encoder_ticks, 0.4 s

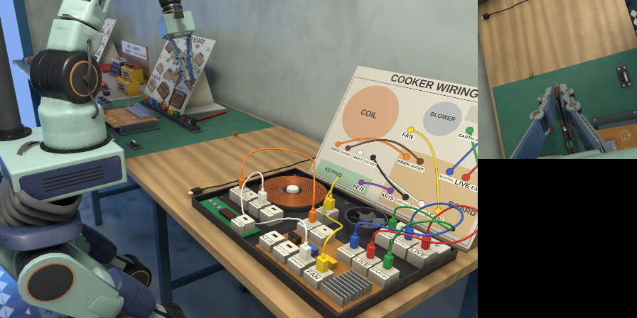R joints -26 28 19 90 -26 78 -36, 449 232 999, 6 -35 -93, -100 3 -7, 11. Torso joints 304. Base. Camera -195 -942 1257, 53 76 -38, 82 -58 0
1756,2363,2261,3067,1749,2934,1641,11,304,0,0,2048

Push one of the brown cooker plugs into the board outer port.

1851,2242,2276,3034,1900,2983,1582,0,304,0,0,2048
